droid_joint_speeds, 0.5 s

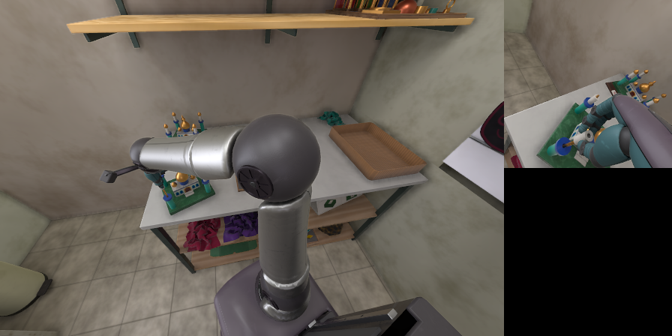R joints -17 12 13 101 -23 34 33, 517 226 996, 0 0 -100, 98 20 0, 8, tips 14 36 124, 23 58 125, 6 59 125, -10 43 56, -22 42 51. Torso joints 578. Base. Camera 13 116 1466, 62 -34 -71, -47 -88 0

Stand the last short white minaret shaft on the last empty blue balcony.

[-0.07, 0.01, -0.05, 0.07, -0.17, -0.10, 0.15, 1.00, 0.000, 0.000, 0.000, 0.000, 0.000, 0.000, 0.000, 0.000, 0.000, 0.000, 0.000, 0.000, 0.000, 0.000, 0.000, 0.000, 0.000, 0.000, 0.000]
